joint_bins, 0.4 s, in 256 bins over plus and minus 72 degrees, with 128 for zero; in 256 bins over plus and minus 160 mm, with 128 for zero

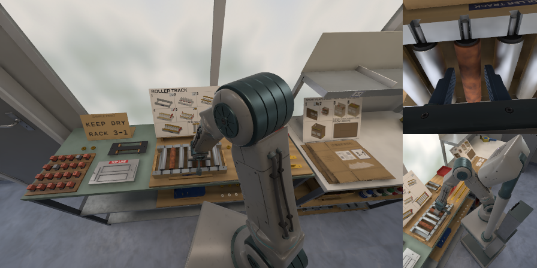R joints -51 26 -2 131 -66 9 91, 375 312 82, 33 14 -93, -39 92 0, 40. Torso joints 584. Base. Head 18 48. Camera -1 175 733, 64 21 -74, 31 -95 0

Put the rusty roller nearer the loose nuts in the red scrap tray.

115 133 113 128 118 120 140 94 128 128 128 128 128 128
